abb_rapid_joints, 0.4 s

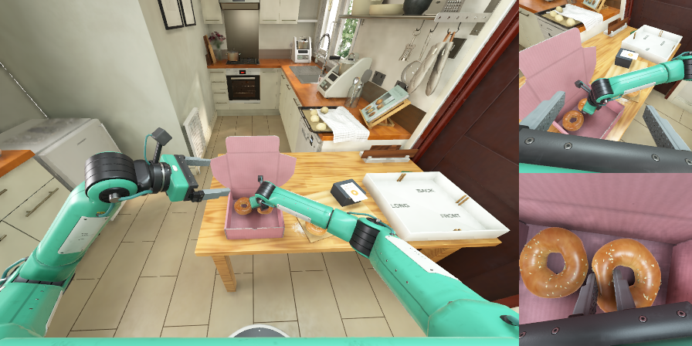R joints 52 14 -73 75 -143 67 -139, 678 1 35, 38 13 -92, 34 -94 1, 22. L joints 37 43 -21 142 -115 75 8, 475 121 432, 53 -69 -49, -82 -55 -12, 110. Torso joints 731. Base. Head 0 42. Camera 139 1 748, 74 0 -67, 0 -100 0
T_ROB_R: MoveAbsJ [51.5,13.7,-73.5,74.6,-143.1,66.8,-139.5], vmax, fine, tool0;
T_ROB_R: g_MoveTo 21.9;
T_ROB_L: MoveAbsJ [36.8,43.1,-21.2,141.9,-115.2,74.9,8.0], vmax, fine, tool0;
T_ROB_L: g_MoveTo 110.0;
Set_torso [730.8];
Set_base [0.0,0.0,0.0];
Set_head [-0.1,42.0];

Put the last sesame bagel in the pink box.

T_ROB_R: MoveAbsJ [51.4,13.6,-73.7,73.7,-143.1,66.1,-139.8], vmax, fine, tool0;
T_ROB_R: g_MoveTo 44.9;
